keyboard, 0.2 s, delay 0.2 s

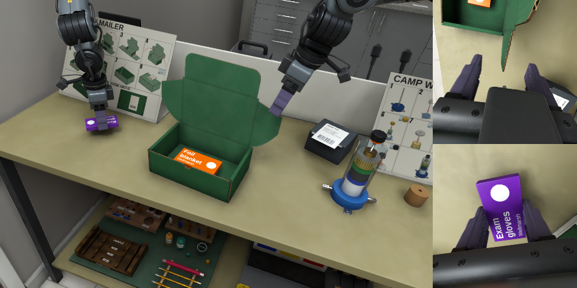R -316 554 795, 0 100 0, -39 0 92, 50. L 189 363 649, -25 96 12, 43 0 90, 66. Base. Camera 599, 5 61 79, 100 -8 0

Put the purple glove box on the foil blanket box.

R> d42 r16 s20 e6 x1
